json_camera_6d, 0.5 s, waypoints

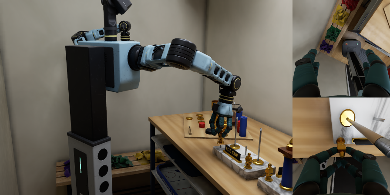R 307 151 1184, -20 97 14, 30 19 -93, 14, tips 19 -14 129, 19 16 131, -19 4 130, -19 -4 130. L -131 -228 1770, 1 97 23, 73 16 -67, 112, tips 19 66 131, 19 -66 131, -19 -66 131, -19 66 131. Base. Camera 534, -1 -97 -23
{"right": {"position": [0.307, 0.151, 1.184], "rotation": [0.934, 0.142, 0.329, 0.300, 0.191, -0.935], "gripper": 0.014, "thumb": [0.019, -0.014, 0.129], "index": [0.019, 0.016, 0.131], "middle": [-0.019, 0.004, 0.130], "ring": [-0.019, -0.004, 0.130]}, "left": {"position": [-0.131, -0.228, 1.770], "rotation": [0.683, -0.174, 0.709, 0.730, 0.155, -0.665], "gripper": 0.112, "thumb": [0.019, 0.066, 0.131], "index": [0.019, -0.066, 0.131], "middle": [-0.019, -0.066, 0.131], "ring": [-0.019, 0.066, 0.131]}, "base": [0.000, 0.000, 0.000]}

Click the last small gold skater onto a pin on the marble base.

{"right": {"position": [0.307, 0.160, 1.189], "rotation": [0.922, 0.202, 0.329, 0.303, 0.152, -0.941], "gripper": 0.000, "thumb": [0.019, 0.018, 0.108], "index": [0.019, -0.033, 0.084], "middle": [-0.019, -0.039, 0.082], "ring": [-0.019, 0.039, 0.084]}, "left": {"position": [-0.131, -0.228, 1.770], "rotation": [0.683, -0.174, 0.709, 0.730, 0.155, -0.665], "gripper": 0.112, "thumb": [0.019, 0.066, 0.131], "index": [0.019, -0.066, 0.131], "middle": [-0.019, -0.066, 0.131], "ring": [-0.019, 0.066, 0.131]}, "base": [0.000, 0.000, 0.000]}
